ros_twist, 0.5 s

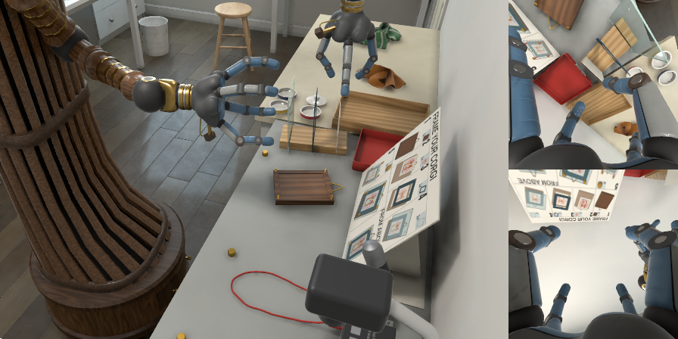R 644 -155 308, 99 13 -2, -8 70 71, 160, tips 0 -90 179, 89 0 179, 0 89 179, -89 0 179. L 816 143 259, 6 0 -100, -100 -2 -6, 56, tips 0 38 179, 143 0 160, 0 -38 179, -144 0 160. Base. Camera 772 -1023 822, -14 76 -63, 98 20 2

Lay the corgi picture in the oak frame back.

right_twist: {linear: {x: 0.001, y: -0.001, z: -0.090}, angular: {x: 0.00, y: 0.00, z: 0.00}}
right_gripper: {position: 0.160}
right_thumb: {thumb_x: 0.000, thumb_y: 0.000, thumb_z: 0.000}
right_index: {index_x: 0.000, index_y: 0.000, index_z: 0.000}
right_middle: {middle_x: 0.000, middle_y: 0.000, middle_z: 0.000}
right_ring: {ring_x: 0.000, ring_y: 0.000, ring_z: 0.000}
left_twist: {linear: {x: 0.000, y: 0.000, z: -0.090}, angular: {x: 0.00, y: 0.00, z: 0.00}}
left_gripper: {position: 0.056}
left_thumb: {thumb_x: 0.000, thumb_y: 0.000, thumb_z: 0.000}
left_index: {index_x: 0.000, index_y: 0.000, index_z: 0.000}
left_middle: {middle_x: 0.000, middle_y: 0.000, middle_z: 0.000}
left_ring: {ring_x: 0.000, ring_y: 0.000, ring_z: 0.000}
cmd_vel: {linear: {x: 0.000, y: 0.000}, angular: {z: 0.000}}
